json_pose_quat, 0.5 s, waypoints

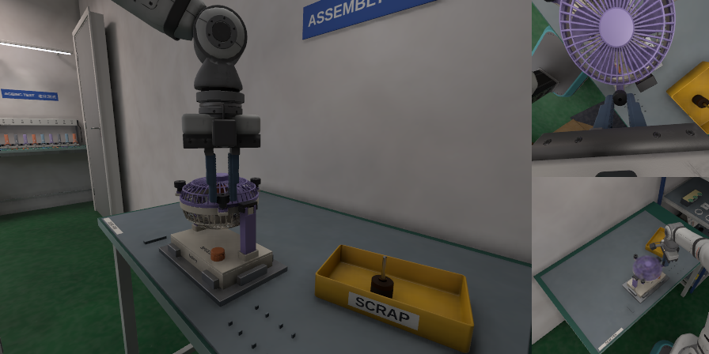R 400 -321 170, 0 0 -100, 74 -67 0, 20. Base. Camera 98 -593 275, 83 53 -19, 54 -84 1
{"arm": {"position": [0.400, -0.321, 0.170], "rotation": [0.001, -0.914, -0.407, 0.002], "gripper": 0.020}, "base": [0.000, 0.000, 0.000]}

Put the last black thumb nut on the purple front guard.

{"arm": {"position": [0.397, -0.318, 0.169], "rotation": [0.001, -0.998, -0.056, 0.001], "gripper": 0.035}, "base": [-0.001, 0.000, 0.000]}
